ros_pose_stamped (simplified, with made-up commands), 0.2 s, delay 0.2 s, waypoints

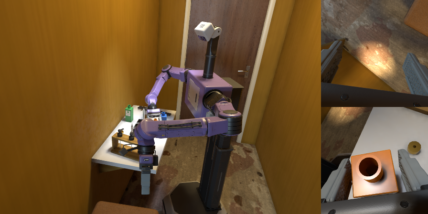R 343 -107 91, -8 75 -66, 99 10 0, 70. L 501 610 256, 6 46 -89, -7 -88 -46, 94. Base. Camera 581 1222 879, -18 -89 -43, -98 17 5
right_pose: {position: {x: 0.3427, y: -0.1074, z: 0.0914}, orientation: {x: -0.611, y: -0.675, z: -0.277, w: 0.307}}
right_gripper: {position: 0.0700}
left_pose: {position: {x: 0.5007, y: 0.6098, z: 0.2563}, orientation: {x: -0.970, y: 0.043, z: -0.021, w: 0.238}}
left_gripper: {position: 0.0940}
base: {forward: 0.0000, left: 0.0000, turn_left: 0.000}

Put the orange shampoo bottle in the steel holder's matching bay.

right_pose: {position: {x: 0.3429, y: -0.1071, z: 0.0963}, orientation: {x: -0.616, y: -0.671, z: -0.278, w: 0.304}}
right_gripper: {position: 0.0438}
left_pose: {position: {x: 0.5008, y: 0.6099, z: 0.2563}, orientation: {x: -0.970, y: 0.043, z: -0.015, w: 0.238}}
base: {forward: 0.0000, left: 0.0000, turn_left: -0.001}
